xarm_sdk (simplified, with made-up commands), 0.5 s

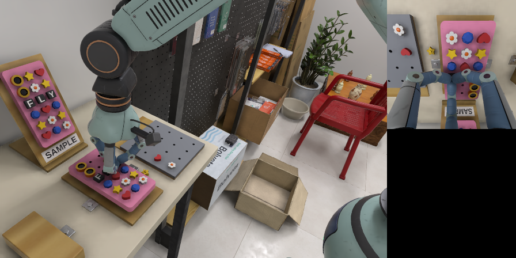R 440 348 40, -1 1 -100, 22 97 0, 3, tips 0 -9 132, 9 5 132, -8 5 132. Base. Camera 71 549 464, 52 -60 -60, -67 -73 15
arm.set_servo_cartesian([439.9, 348.3, 40.1, 179.7, -0.4, 167.1])
arm.set_gripper_position(20)
arm.move_thumb(0.0, -9.4, 131.5)
arm.move_index(8.7, 4.7, 131.5)
arm.move_middle(-8.2, 5.2, 131.6)
base.move(0.0, 0.0, 0.0)

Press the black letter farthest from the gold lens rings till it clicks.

arm.set_servo_cartesian([440.1, 347.8, 46.6, 179.9, -0.5, 167.0])
arm.set_gripper_position(0)
arm.move_thumb(0.0, -3.1, 127.0)
arm.move_index(-0.8, -0.6, 123.9)
arm.move_middle(1.3, -0.7, 124.2)
base.move(-0.1, -0.1, 0.0)
